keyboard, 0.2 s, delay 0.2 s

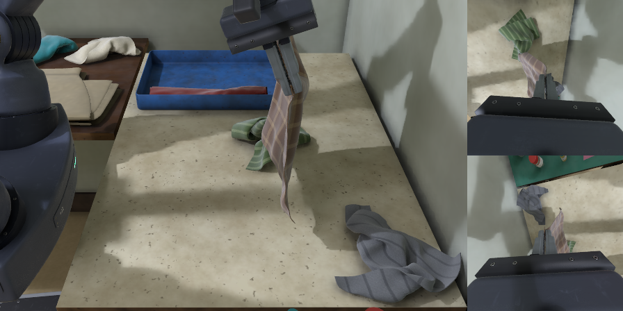R 78 303 580, 35 93 -3, -93 36 7, 3. L 95 302 818, 34 94 -2, 94 -34 -6, 3. Base. Camera 611, 0 59 81, 100 0 0

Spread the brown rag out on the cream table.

R> d4 f3 s5 q1 L> f2 s4 q1 l1
